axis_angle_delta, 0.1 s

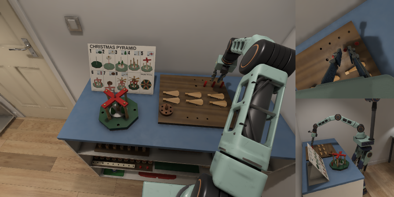R 732 -236 92, 30 -8 -95, -26 -96 0, 26. Base. Head 5 48. Camera -2 142 680, 67 6 -74, 9 -100 0

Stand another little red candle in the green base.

position: 0.1 0.0 -1.9; rotation: -0.45 -0.89 -0.03 0.1
base: 0.0 0.0 0.0
head: 0.0 -0.1
